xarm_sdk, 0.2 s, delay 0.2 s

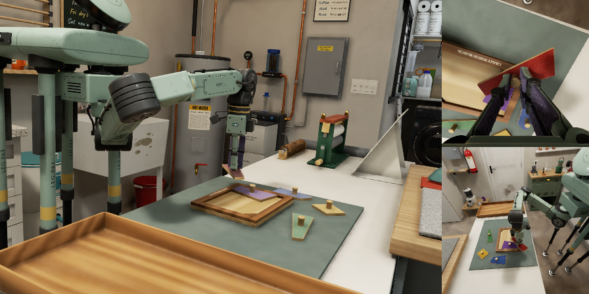R 582 132 101, 0 0 -100, -24 97 0, 15. Base. Camera 1036 -868 360, -44 88 -19, 88 46 7
arm.set_servo_cartesian([582.1, 132.2, 101.5, 179.8, -0.1, -166.1])
arm.set_gripper_position(104)
base.move(0.0, 0.0, 0.0)

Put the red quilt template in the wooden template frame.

arm.set_servo_cartesian([600.1, 44.6, 98.6, 180.0, -0.2, -202.4])
arm.set_gripper_position(3)
base.move(-0.1, 0.0, 0.0)
